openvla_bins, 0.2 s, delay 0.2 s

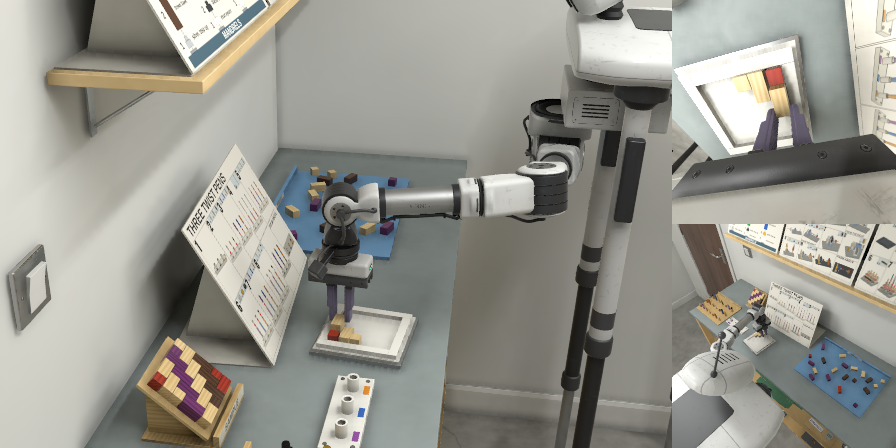R 9 168 1690, 0 90 43, -96 -11 25, 18. Base. Camera 1780, 1 -90 -43

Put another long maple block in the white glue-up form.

128 130 129 128 128 128 0 128 128 128
